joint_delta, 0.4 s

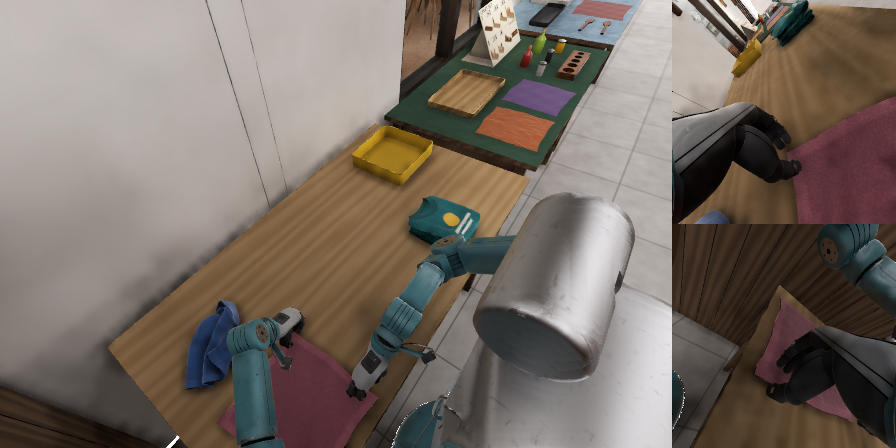R joints 55 11 -78 117 40 -75 17, 308 104 843, 0 0 -100, 22 97 0, 30, tips 15 24 125, 21 69 125, 4 69 125. L joints 61 32 -54 83 80 -68 -40, 541 120 841, 0 0 -100, -24 97 0, 29, tips 15 -25 124, 21 -69 125, 4 -69 125. Torso joints 267. Base. Camera 167 311 1719, 45 -49 -75, -78 -62 -7

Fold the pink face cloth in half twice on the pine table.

R490475485480481509502499t500500500i500500500m500499500 L502489498476509497467501t500500500i500500500m500500500 B500500500
